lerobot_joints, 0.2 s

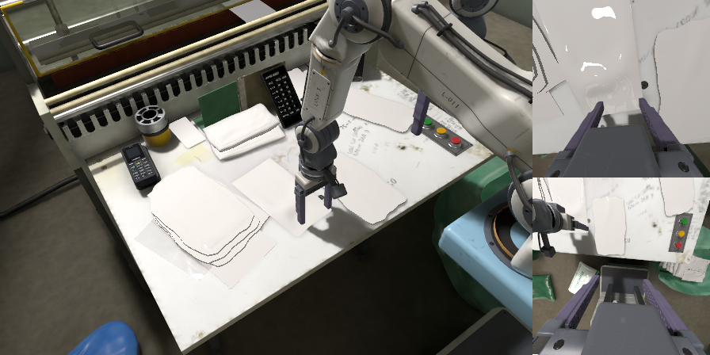R joints -43 20 117 0 43 43, 554 67 264, 0 0 -100, 0 -100 0, 80. L joints 11 60 110 0 10 -11, 661 258 14, 0 0 -100, 0 -100 0, 65. Torso joints 762. Camera 193 632 798, 59 -32 -74, -54 -84 -6
{"right_j1.pos": -42.5, "right_j2.pos": 20.5, "right_j3.pos": 116.8, "right_j4.pos": 0.0, "right_j5.pos": 42.8, "right_j6.pos": 42.5, "right_grip.pos": 100, "left_j1.pos": 10.8, "left_j2.pos": 59.7, "left_j3.pos": 110.1, "left_j4.pos": 0.0, "left_j5.pos": 10.3, "left_j6.pos": -10.5, "left_grip.pos": 81, "t1.pos": 762.0}

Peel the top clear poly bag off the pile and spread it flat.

{"right_j1.pos": -42.5, "right_j2.pos": 20.5, "right_j3.pos": 116.8, "right_j4.pos": 0.0, "right_j5.pos": 42.8, "right_j6.pos": 42.6, "right_grip.pos": 100, "left_j1.pos": 11.0, "left_j2.pos": 55.7, "left_j3.pos": 112.1, "left_j4.pos": 0.6, "left_j5.pos": 12.3, "left_j6.pos": -11.4, "left_grip.pos": 81, "t1.pos": 762.0}
